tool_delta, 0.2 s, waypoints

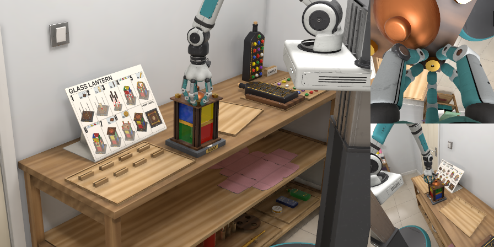R 56 763 2022, 0 100 0, 20 0 -98, 32, tips 0 -24 146, 23 -7 147, 14 19 147, -14 19 147, -23 -8 146. Base. Camera 988, 0 39 92, 100 -1 0

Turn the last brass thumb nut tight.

R500500500500500414490t500504500i494502500m497496500r505495500l504502500 B500500500
